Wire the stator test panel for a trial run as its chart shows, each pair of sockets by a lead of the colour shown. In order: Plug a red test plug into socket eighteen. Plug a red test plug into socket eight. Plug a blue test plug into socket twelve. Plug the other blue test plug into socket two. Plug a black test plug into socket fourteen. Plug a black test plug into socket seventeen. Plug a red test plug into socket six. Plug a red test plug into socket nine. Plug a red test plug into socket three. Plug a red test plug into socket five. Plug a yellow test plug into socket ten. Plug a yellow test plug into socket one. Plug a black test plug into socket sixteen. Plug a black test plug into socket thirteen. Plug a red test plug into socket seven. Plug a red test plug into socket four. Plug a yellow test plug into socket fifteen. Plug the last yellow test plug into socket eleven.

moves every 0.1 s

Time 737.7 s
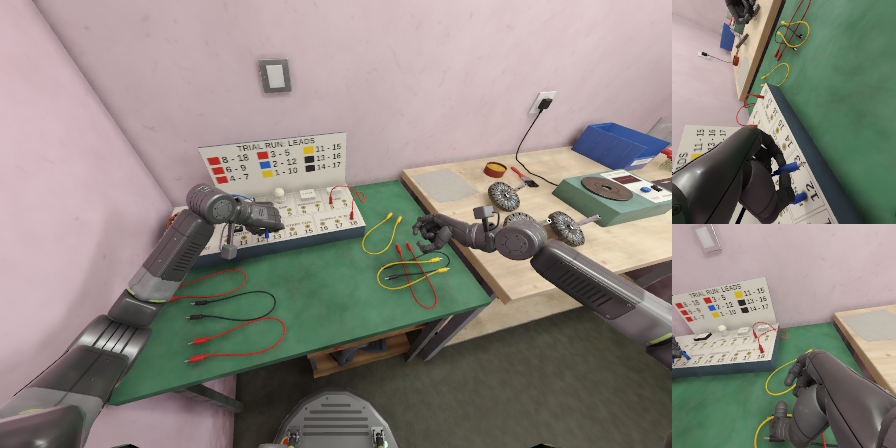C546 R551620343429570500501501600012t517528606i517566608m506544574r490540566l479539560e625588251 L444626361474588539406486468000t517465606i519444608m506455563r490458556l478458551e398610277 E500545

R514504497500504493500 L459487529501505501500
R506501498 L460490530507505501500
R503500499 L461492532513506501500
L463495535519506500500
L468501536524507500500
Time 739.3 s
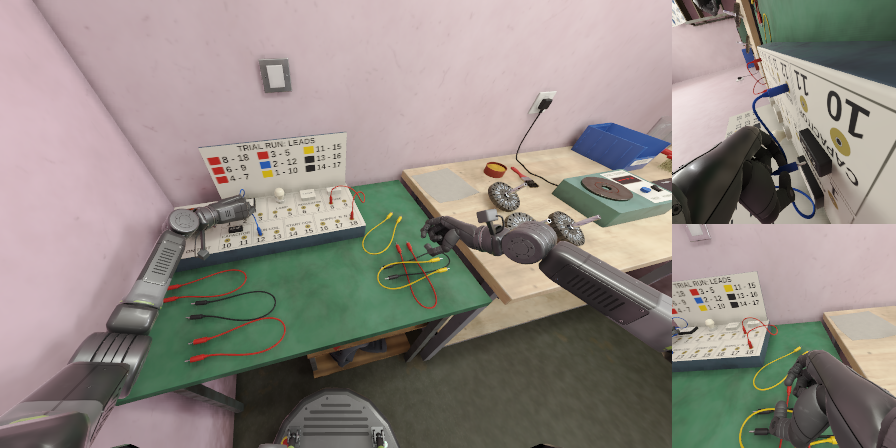C546 R555622343433574502504501600012t517528606i517566608m506544574r490540566l479539560e627585249 L417631393486542590401500485000t517465606i519444608m506455563r490458556l478458551e399616272 E500545

hold
hold
L499499500
L498499500
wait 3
L499501500500500497500
L499504501500500496500
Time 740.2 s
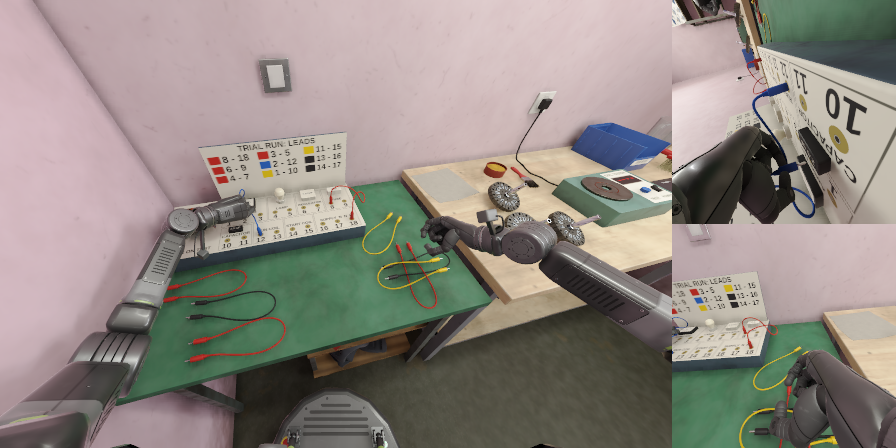C546 R555622343433574502504501600012t517528606i517566608m506544574r490540566l479539560e627585249 L417631393487542590401501485000t517465606i519444608m506455563r490458556l478458551e399616272 E500545

L500507501500500496500
L500507500
L500506499
L499503499
L499502499496500500500
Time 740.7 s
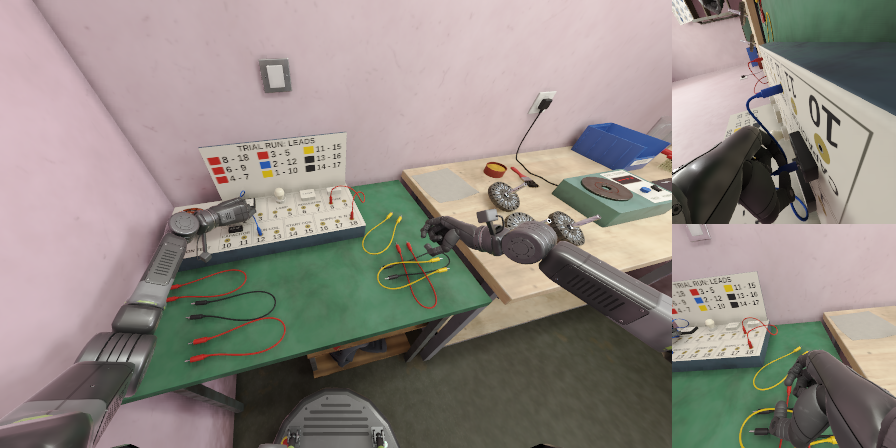C546 R555622343433574502504501600012t517528606i517566608m506544574r490540566l479539560e627586249 L417634394488542590401504485000t517465606i519444608m506455563r490458556l478458551e401617272 E500545

L499501500491500499500
L499501500489500499500
L499501500490500499500
L499501499493500499500
hold
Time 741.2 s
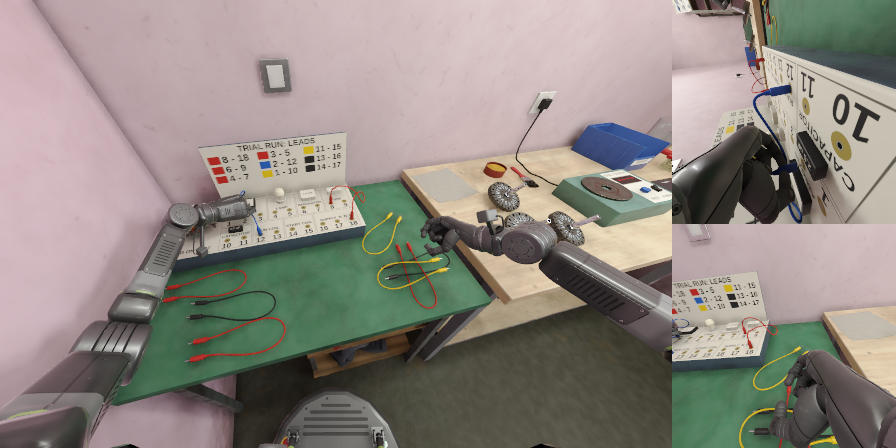C546 R555622343433574502504501600012t517528606i517566608m506544574r490540566l479539560e627585249 L417635394489555583401504484000t517465606i519444608m506455563r490458556l478458551e399613276 E500545

hold
R499499499
hold
hold
L499502499t502485492i503515491m500501501l501501501
L499505499t504477485i505522484
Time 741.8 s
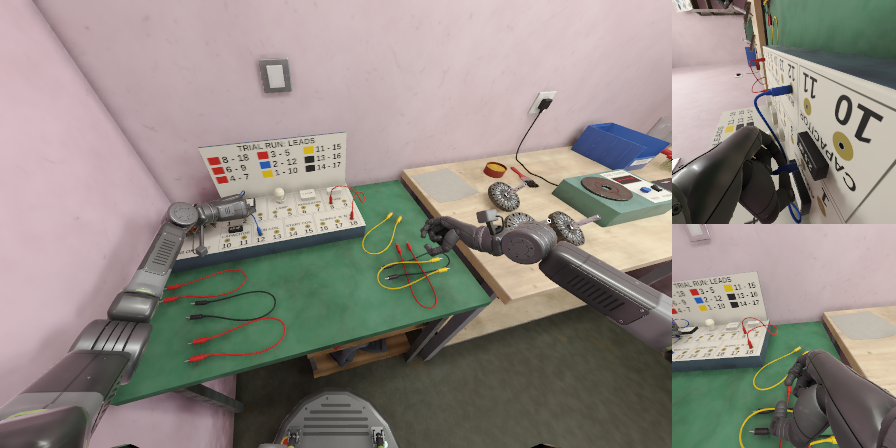C546 R555622343433574502504501600012t517528606i517566608m506544574r490540566l479539560e627586249 L417635394489556582401504484000t517465606i519444608m506455563r490458556l478458551e399613276 E500545

L499508499t504476484i505523483r500499500
L498512499
L497514499i506524482m500499499l500499500
L497518498t505476484
L497521498
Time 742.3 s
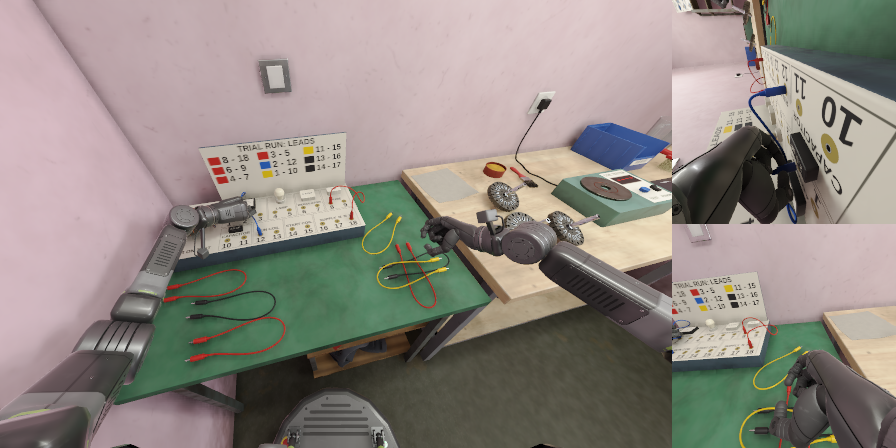C546 R555622343433574503504501600012t517528606i517566608m506544574r490540566l479539560e626586250 L416638394489555583401504484000t516463606i518443608m506455563r490457556l478458551e400613277 E500545

L496521499
L495524499
L495525500
L496524500
hold
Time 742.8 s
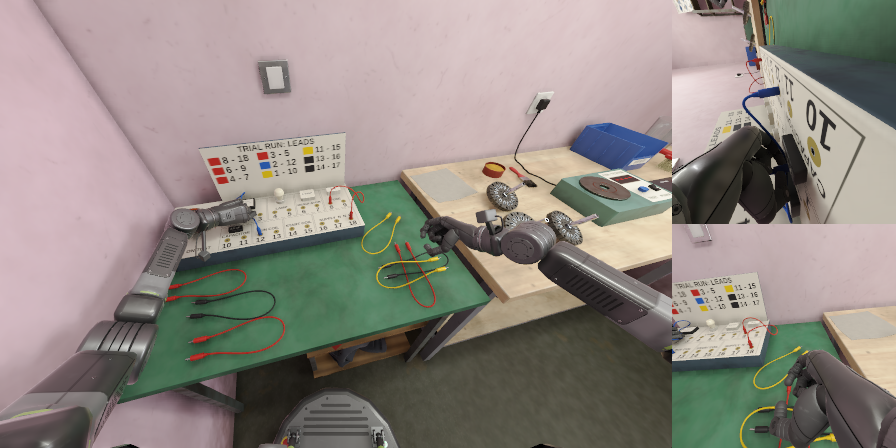C546 R555622343433574503504500600012t517528606i517566608m506544574r490540566l479539560e626586251 L415639395489554584401505484000t512462604i518442608m506455563r490457556l478458551e400614278 E500545

hold
hold
hold
L499508500
L501497500t509478487
L501495500498501501500t507484491i504519487m500501503r500501501l501501501
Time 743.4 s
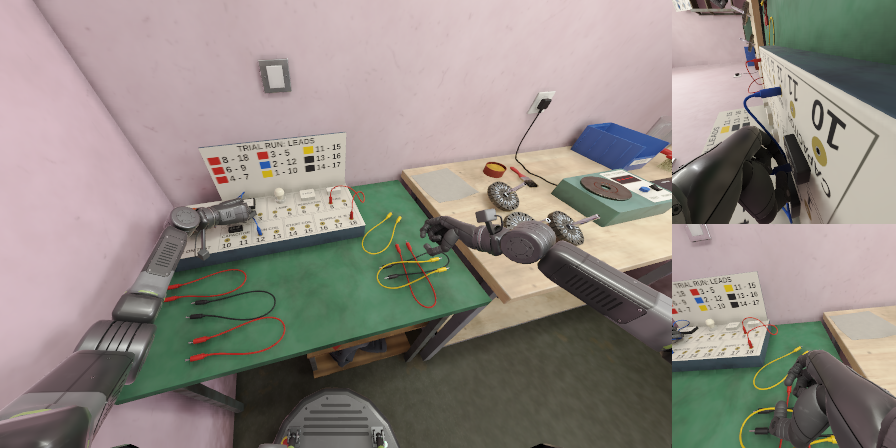C546 R555622343433574502504501600012t517528606i517566608m506544574r490540566l479539560e626586250 L416638394489556582401504484000t514463605i518443609m506455563r490457556l478458551e400613276 E500545

Lt505496499i501505495m500502507r500500504l501501503
L500497500t503506503i499495499m500500508r500502505l501502504
Lt503507502i499494500m500502505r500502508l501502506
Lt502507501i499494500m500501504
Lt501503500m500501503r500501503l500501504
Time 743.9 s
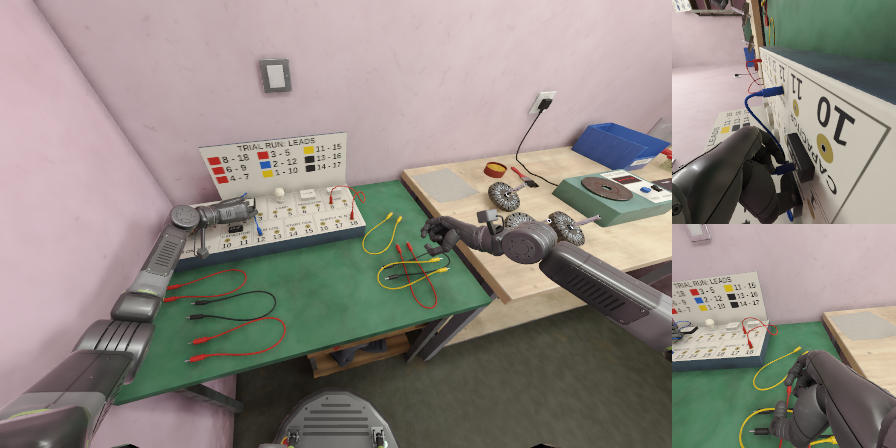C546 R555622343433574502504501600012t517528606i517566608m506544574r490540566l479539560e627585249 L417638394489556582401504485008t517470607i518436608m506457572r490460565l479461558e400613276 E500545

Li500499500r500500502
L500499498t500502500i500498500m500499502l500500501
L500496495m500499502
L501493490499499500500i500498500
L502488485495496499500t499503500i499497500
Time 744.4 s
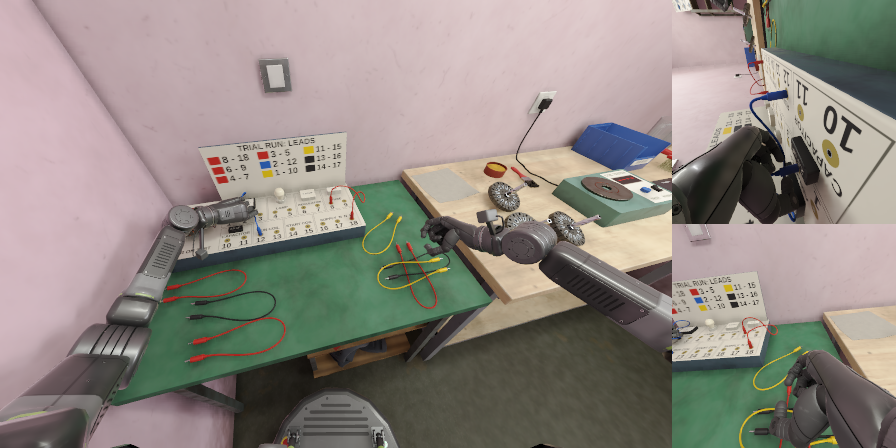C546 R555622343433574502504501600012t517528606i517566608m506544574r490540566l479539560e627585249 L417636391489557581401504484012t518472607i518434608m507457574r490460566l479461560e399614274 E500545

L503486481490492498500
L504483480484487496500t499505500i499495500
L504483481481483495500t500502500i500498500
L504482482479481493500t499506500i499494500
L504483482479481491500t500503500i500498500
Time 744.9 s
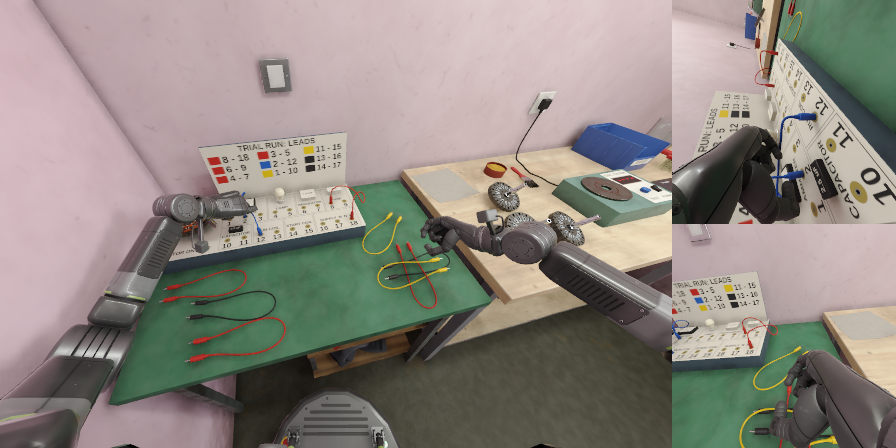C546 R555622343433574502504501600012t517528606i517566608m506544574r490540566l479539560e627586249 L418629381477579557409503459021t516478607i517427608m507457574r490460566l479461560e394611273 E500545

L505484481480481489500t499507500i499494499
L506485481481482488500t500502500i500498500
L508486480481482487500t499506502i499494502
L508486480482482486500
L509488480483482485500
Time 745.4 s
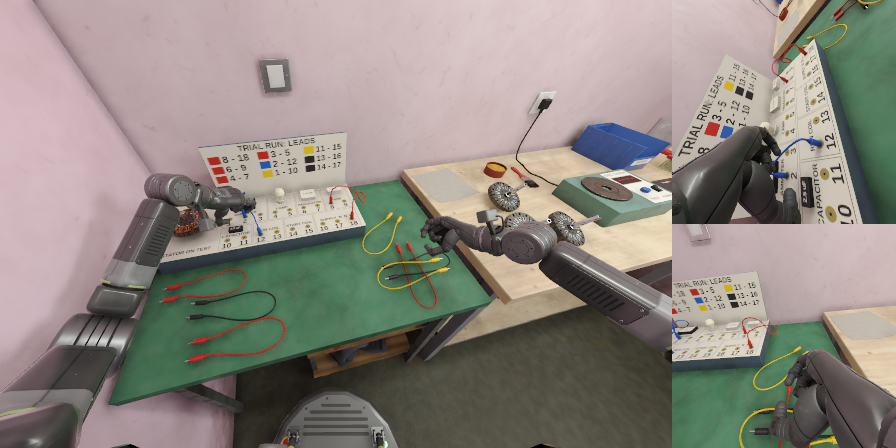C546 R555622343433574502504501600012t517528606i517566608m506544574r490540566l479539560e627586249 L422623370483596522427503432032t516486608i516421610m507457574r490460566l479461560e395608277 E500545

L509489479484482484500
L509491479485482483500
L509492478486482483500t501497498i501502498
L510493478487482482500t500495499i500505499m500500499r500500499l500500499
L511494478488482481500t500498498i500502498m499500500l501500500
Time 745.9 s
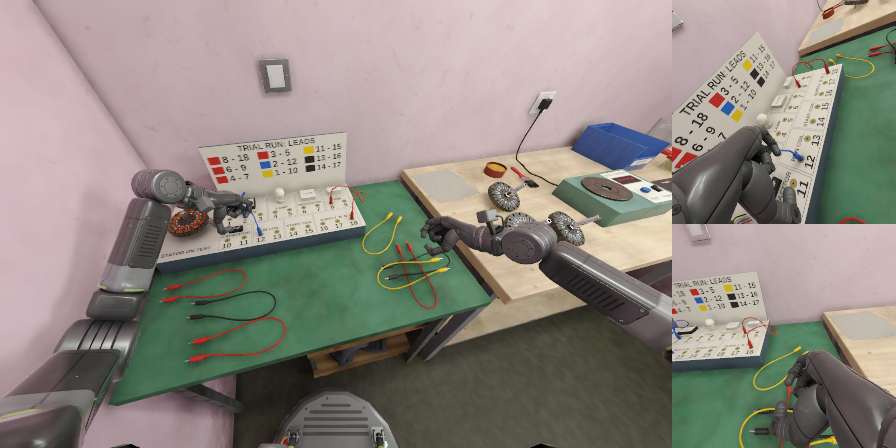C546 R555622343433574502504501600012t517528606i517566608m506544574r490540566l479539560e627586249 L428620359510599497452502412028t516483607i516424608m506456574r490460566l479461559e396610276 E500545

L511496478490482480500t500498500i500500499l501500500e508517486
L511497477491482479500t501491498i501508497m500500498r500500498l500500499
L511498477492482479500t500499499i500503500m501500500r500500501l499500500
L511499477494482479500t501497500i501504501r500500501l500500501
L512502478495482478500i500503501m500500501l500500501
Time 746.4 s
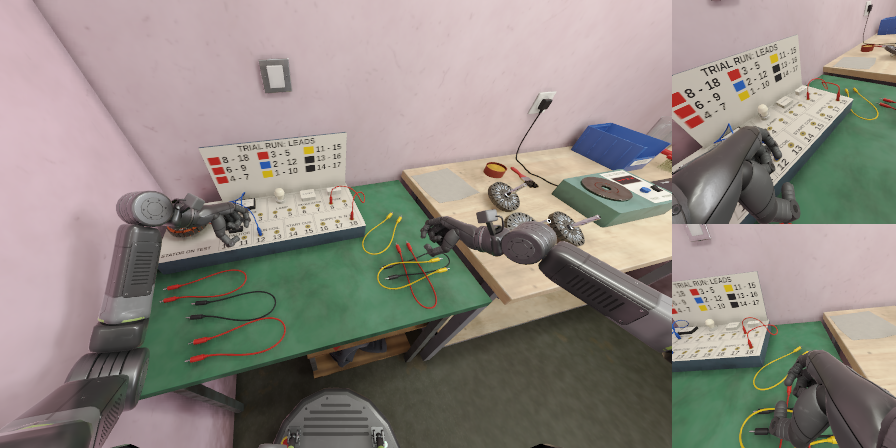C546 R555622343433574502504501600012t517528606i517566608m506544574r490540566l479539560e627586249 L435619348546589493482501402021t517479606i517428608m507457574r490460566l478461560e400620266 E500545

L511505479496482478500t501495500i501505500
L509508483498485481500t500498500i500505500
L506510487499488485500t500497500
L503508493500493491500t500497500i500502500
L501505497
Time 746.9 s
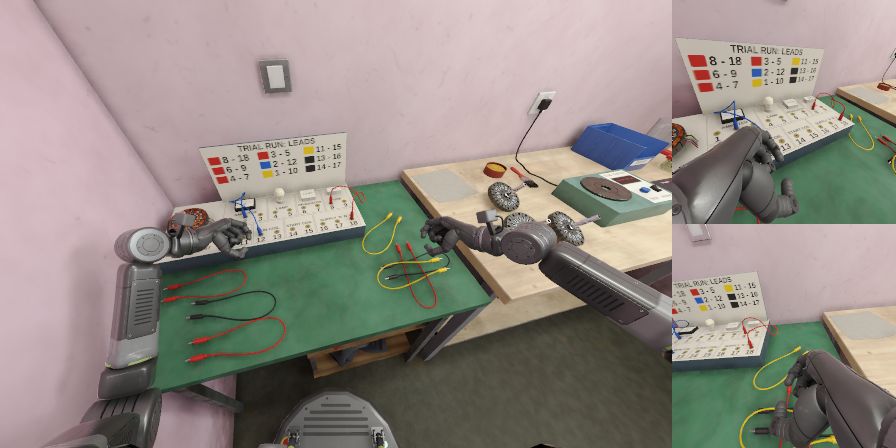C546 R555622343433574503504501600012t517528606i517566608m506544574r490540566l479539560e627586250 L439622342568574502503501400013t517473607i517434608m506457574r490460566l478461560e408630252 E500545

Lt500498498i501505498m500500499r500500499l501500499
Lt501493497i502510496m500500497r500500497l501500497
Lt501500500i500501500m500500501r500499500l501500500
Lt500501501i499496502r500500501l500500501
Lt500503502m500500502
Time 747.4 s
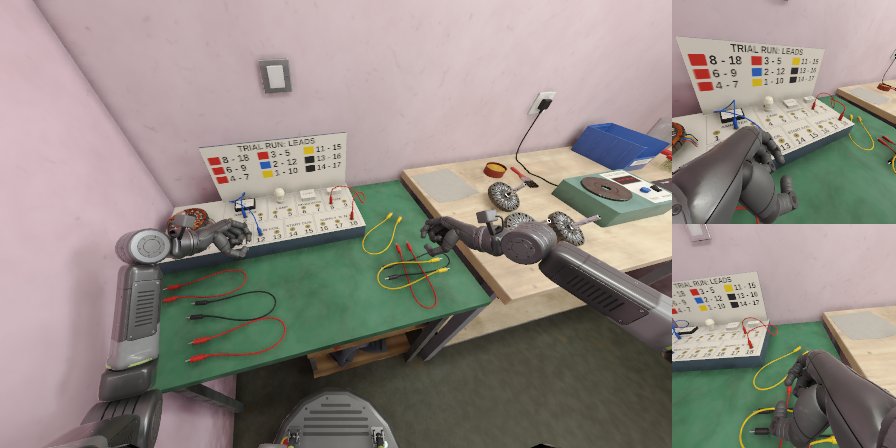C546 R555622343433574502504501600012t517528606i517566608m506544574r490540566l479539560e627586250 L440622342567574502503501400010t518471606i518436607m506457574r490460566l479461559e408631252 E500545

B500498504
Li500499500 B500492514
B500484528
L502499500 B500476543
B501469555
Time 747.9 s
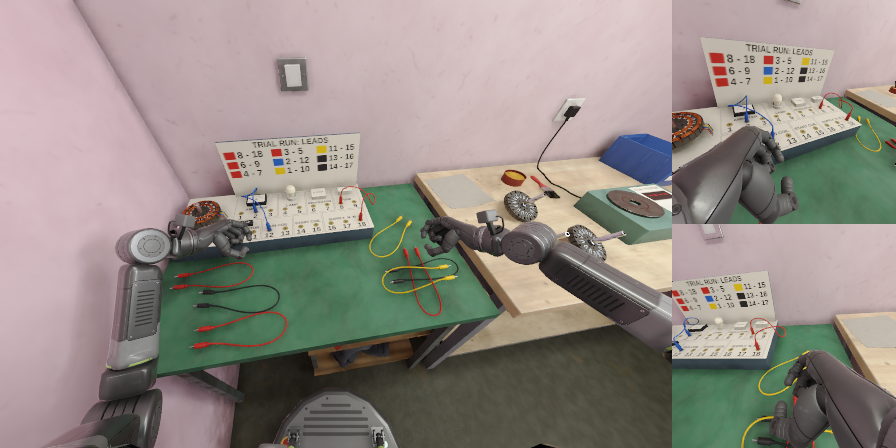C546 R556622343433574503504501600012t517528606i517566608m506544574r490540566l479539560e627586247 L440622342568574502503501400011t518472607i518435608m506457574r490460566l479461560e408631254 E500545

B501464563
B502461569
B502460572
B502462569
B501464565
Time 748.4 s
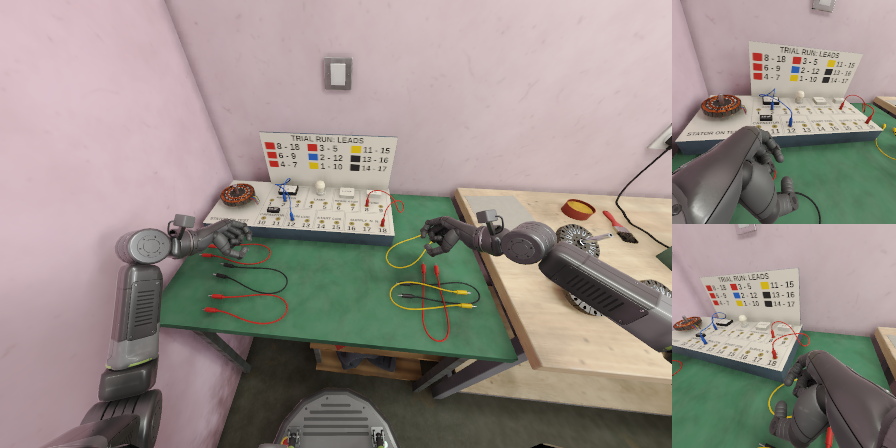C546 R555622343433574503504501600012t517528606i517566608m506544574r490540566l479539560e625586247 L439622342567574502503501400011t518472607i518435608m506457574r490460566l479461560e406631254 E500545

B501469557
B501475545
B501483531
B500491517
hold
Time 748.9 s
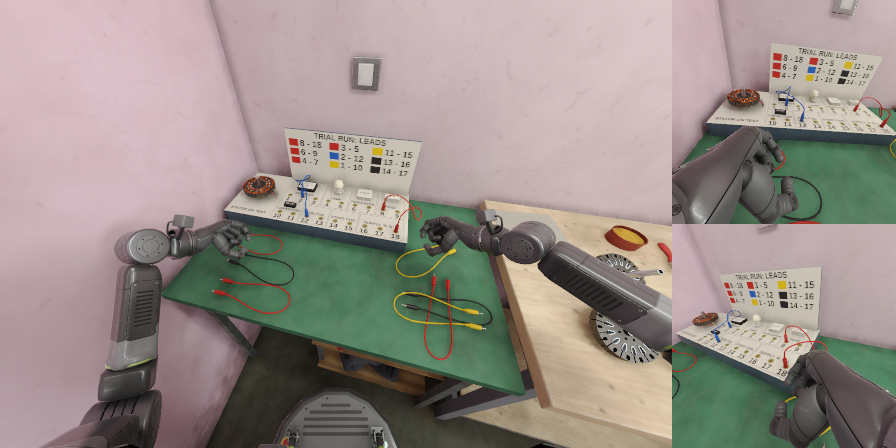C546 R554622343433574502504501600012t517528606i517566608m506544574r490540566l479539560e625586249 L439622342567574502503501400011t518472607i518435608m506457574r490460566l479461560e407630251 E500545

hold
hold
hold
hold
hold
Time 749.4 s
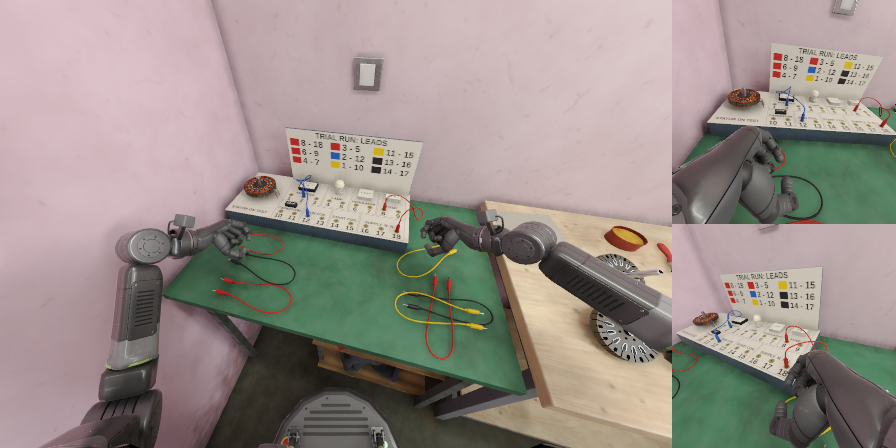C546 R555622343433574503504501600012t517528606i517566608m506544574r490540566l479539560e627586250 L439622342567574502503501400011t518472607i518435608m506457574r490460566l479461560e408631252 E500545

hold
hold
L495497504500493500500
L491494509499486501500
L489492511498479502500
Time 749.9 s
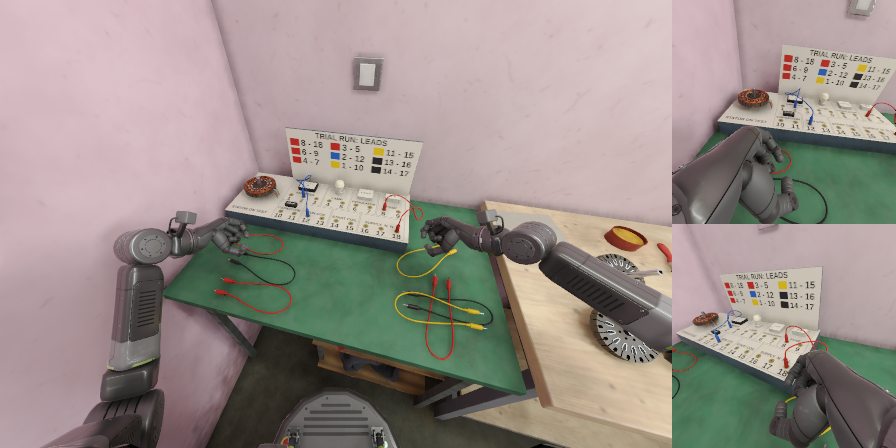C546 R555622343433574503504501600012t517528606i517566608m506544574r490540566l479539560e627586250 L437621345566575510515500401011t518472607i518435608m506457574r490460566l479461560e409631252 E500545

L489491511498474502500
L489492511498471502500
L489494512498470502500
L488497512498470501500
L488500512498470501500
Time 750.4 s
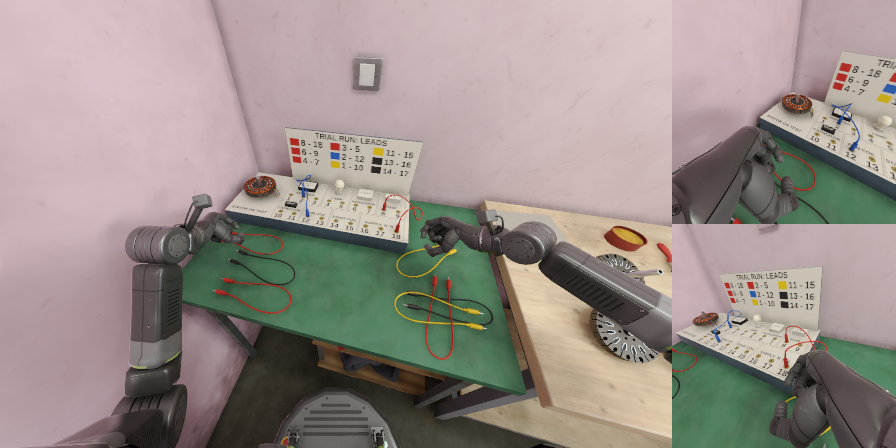C546 R555622343433574503504501600012t517528606i517566608m506544574r490540566l479539560e627586250 L431619352552577537560497420011t518472607i518435608m506457574r490460566l479461560e416633254 E500545

L489505512497470501500
L490509511497471501500e515501509
L491512509497471501500e508499508
L491513508497471501500e502497510
L493514507497471500500e501495513
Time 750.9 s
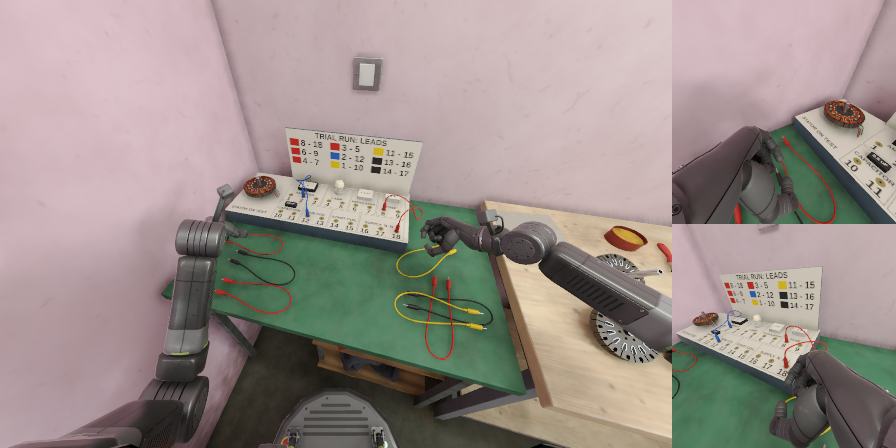C546 R555622343433574503504501600012t517528606i517566608m506544574r490540566l479539560e627586250 L426624357529580553591495459011t518472607i518435608m506457574r490460566l479461560e423633259 E500545

L494516506497470500500e505495515
L495516505498470499500e507494518
L496516505498471499500e512494519
L496516504498471499500e519494520
L497517503498470498500e527494520
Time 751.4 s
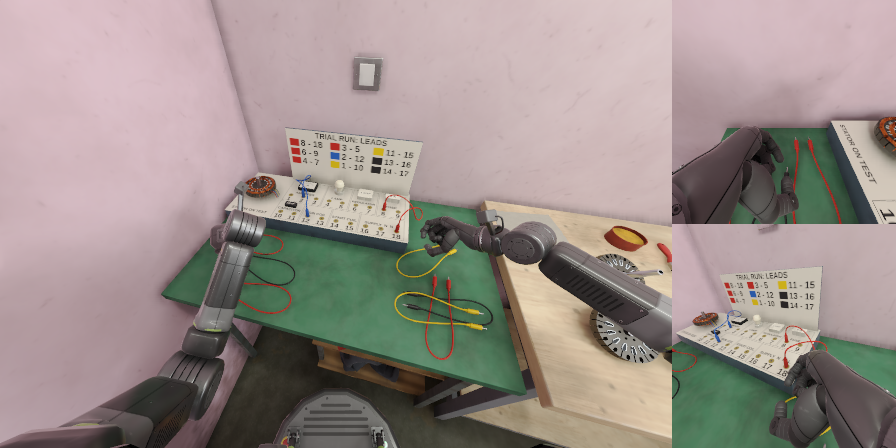C546 R555622343433574502504501600012t517528606i517566608m506544574r490540566l479539560e627586249 L423632360501582558599493508011t518472607i518435608m506457574r490460566l479461560e428631267 E500545

L498517503498471498500
L498517502498470498500
L498517502498471498500
L498518502498471497500e522485523
L498518502498471497500e513482525
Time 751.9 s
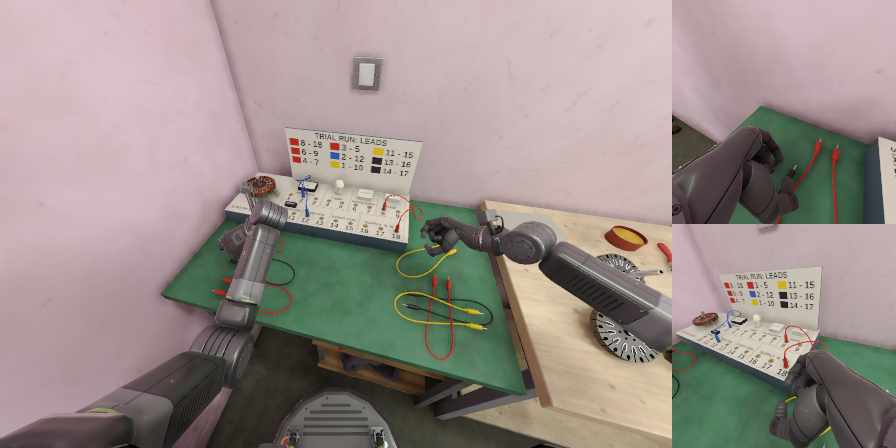C546 R555622343433574503505501600012t517528606i517566608m506544574r490540566l479539560e626586249 L421641361477584549582490556011t518472607i518435608m506457574r490460566l479461560e441625277 E500545

L499517501499471497500e508479526
L498516501500471497500e513477526
L498516500500472497500e517476525
L500517500500476498500e513477523
L501516499500481498500e504480519
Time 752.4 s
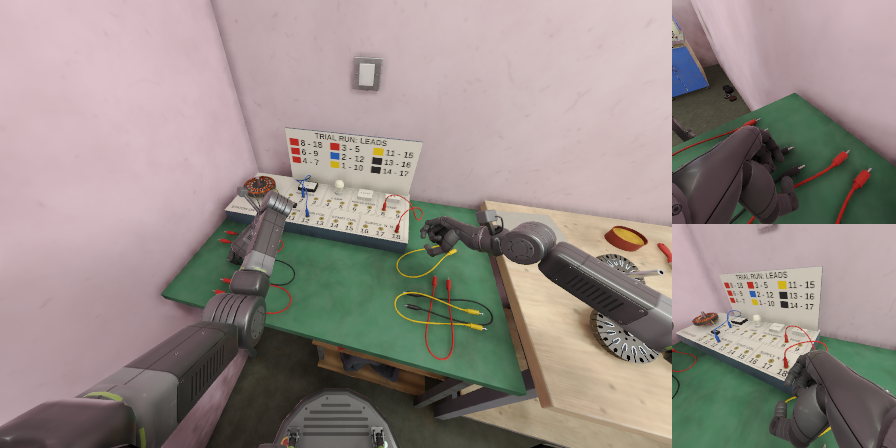C546 R555622343433574502504501600012t517528606i517566608m506544574r490540566l479539560e626586249 L421650361460585534548488587011t518472607i518435608m506457574r490460566l479461560e448615290 E500545

L499510499500489499500e498488512
L498505499500495499500e496495505
hold
hold
hold
hold
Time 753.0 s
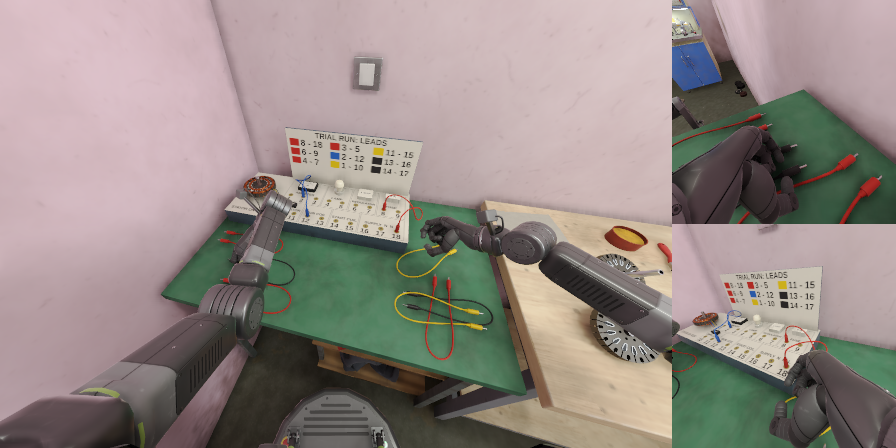C546 R555622343433574502504501600012t517528606i517566608m506544574r490540566l479539560e627586249 L421652361459586531542488590011t518472607i518435608m506457574r490460566l479461560e447611293 E500545

L498506501500498500500
L497512503500496499500e494490509
L497513502e492491508
L497509500500498500500t500497500i500502500e494495504
L498507498t500495500i500504501e496499501
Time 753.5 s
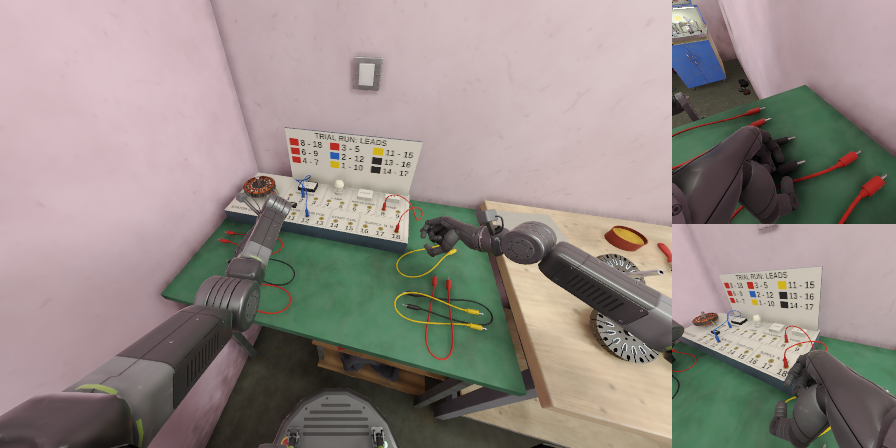C546 R555622343433574502504501600012t517528606i517566608m506544574r490540566l479539560e626586249 L420657362458586529538488592010t518471607i518435607m506457574r490460566l479461560e445608295 E500545

L499503499e497500501
Lt500497500i500504501e497500500
L500504499t500498500i501504501
Lt500498500i501504501
L499505499t499497500i500504501
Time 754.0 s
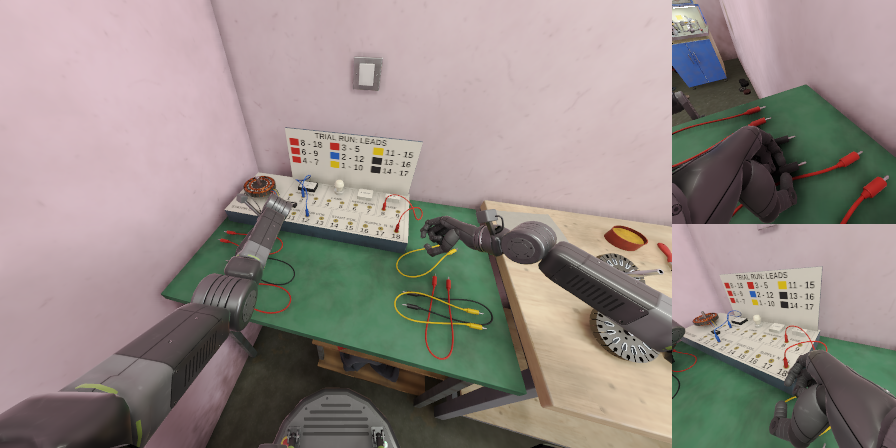C546 R555622343433574503504501600012t517528606i517566608m506544574r490540566l479539560e626586250 L420657362457586529538488592002t518467607i519442608m506457574r490460566l479461560e443608296 E500545

Lt499496499i499500500
Lt500498498i500502499
Lt500495497i501505498m500500498r500500498l500499498
Lt500491496i501508496m500500497r500500497l501500497
Lt500491496i501509496m500500497r500500497l501500497
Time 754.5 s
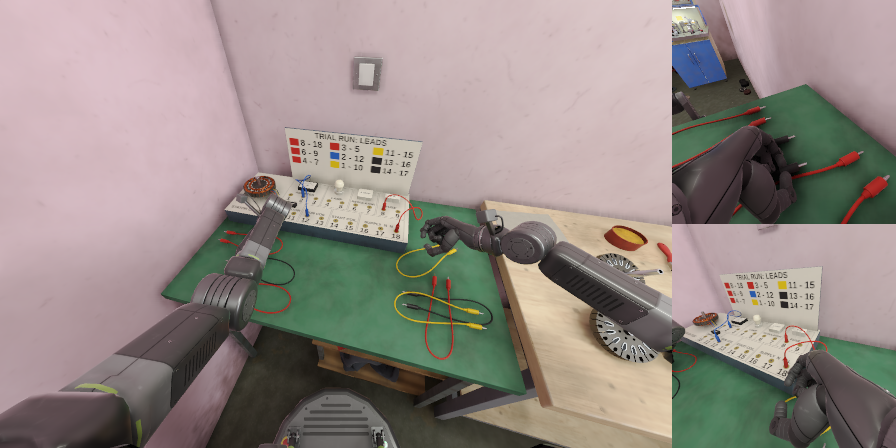C546 R555622343433574503504501600012t517528606i517566608m506544574r490540566l479539560e626586250 L420657362458586528538488592000t518466606i519444607m506457572r490460564l479461558e443608296 E500545

L500502499m500500497r500500497l501499497
L500497499m500500497r500500497l501500498
L500491499t501490496m500500497r500500497l500500498
L501485499t500491496m500500497r500500497l500500498e504501498
L502482499500503499500t500494497i501505497m500500497l500500498e513504495
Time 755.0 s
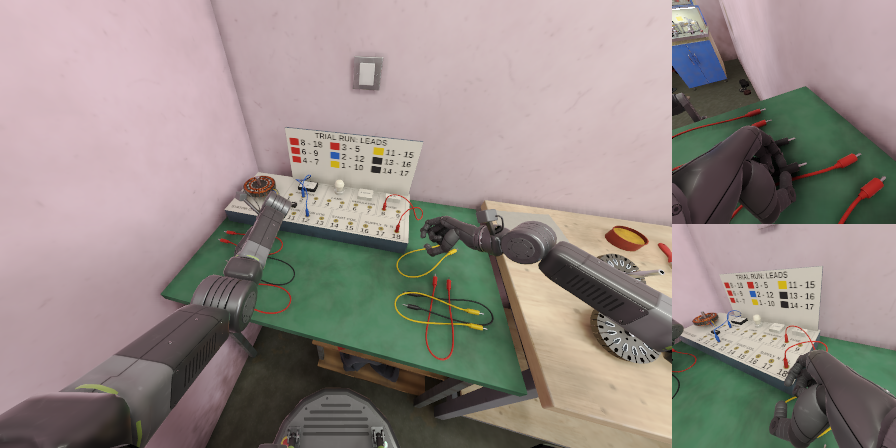C546 R555622343433574502504501600012t517528606i517566608m506544574r490540566l479539560e627586249 L420654361458586529538488592000t518465606i519444608m507457568r490460560l479460554e444608295 E500545

L503482498499509497500t500496498i501505498m500500497r500499497l500499498e519510490
L503483496497516495500t500495498m500500497e516516485
L503483496496523494500t500494497i501506497m500499498l500499499e509518482
L504483496494528494500t500495498i501505497m500499498r500499499l500499499e503518482
L505484496494529494500m500499499e500516484
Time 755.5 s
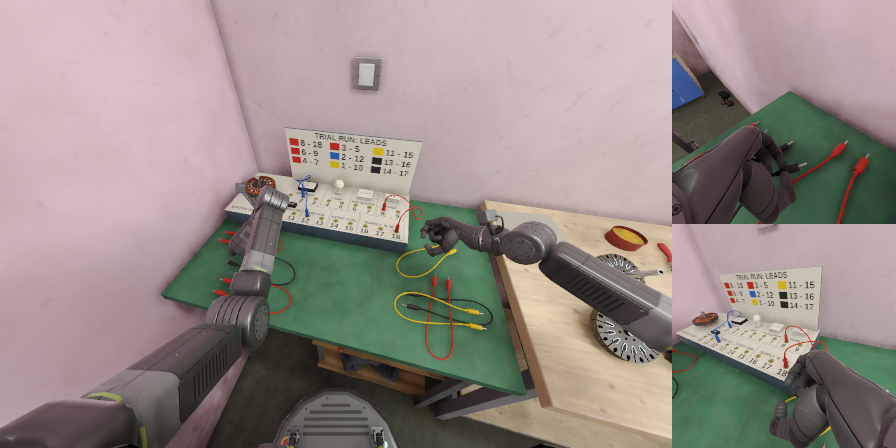C546 R555622343433574502504501600012t517528606i517566608m506544574r490540566l479539560e626586249 L423646361475591534562488578001t518466606i519444608m507456564r490459557l478459552e449616288 E500545

L507485496493530494500r499498499e499513486
L508486496492530494500e498510489
L509486496491530496500e498508491
L510487495491530497500e498507492
L511487495491530497500e498506494
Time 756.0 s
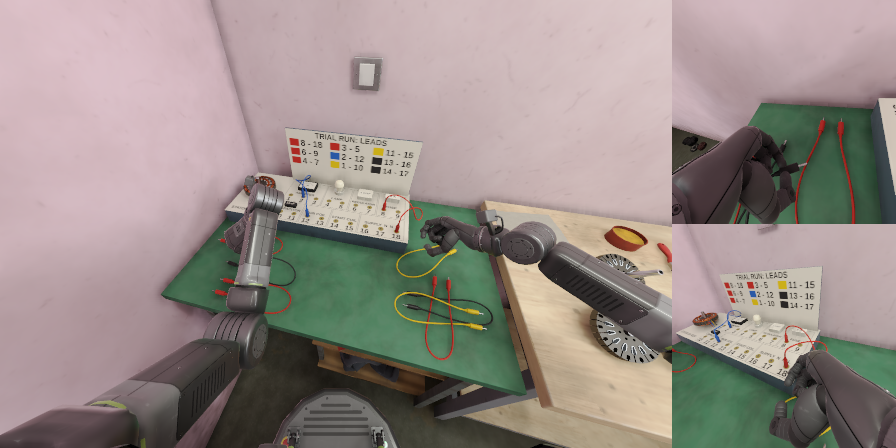C546 R555622343433574502504501600012t517528606i517566608m506544574r490540566l479539560e627586249 L428640359499596527592490539001t518466606i519444608m507455563r490457556l478458551e449621283 E500545

L511489495490529498500e498505495
L511490495490529499500e499504496
L512490495490530500500e499503496
L512491494490530501500e498503496
L513492494491529501500e497502497
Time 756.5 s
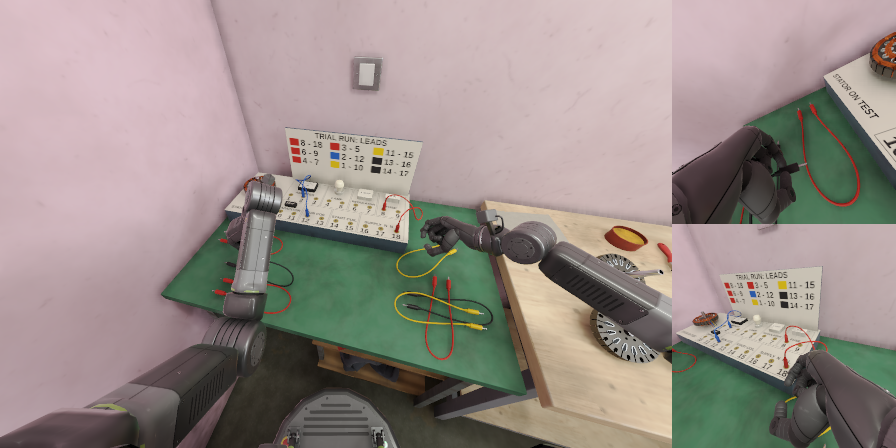C546 R555622343433574502504501600012t517528606i517566608m506544574r490540566l479539560e627586249 L435635356509599508599492491001t518466606i519444608m507455563r490457556l478458551e448623281 E500545

L513492494491529502500e496502497
L513492495491529503500e495502498
L513493495491530505500e494502498
L514493495492530505500e492502498
L514493494493530506500
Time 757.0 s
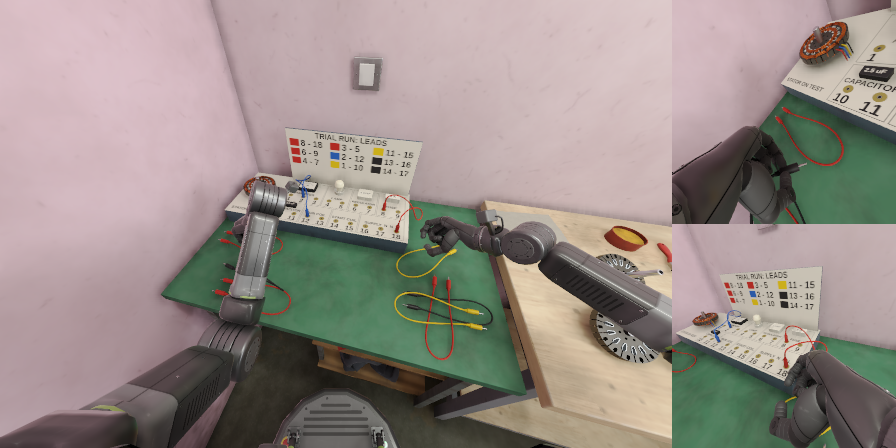C546 R555622343433574502504501600012t517528606i517566608m506544574r490540566l479539560e626586249 L442632353502599489583493445001t518466606i519444608m507455563r490457556l478458551e445624279 E500545

L514494494494529506500
L515495494494529507500
L515495494495529508500
L515495494495530508500
L515495494496529508500
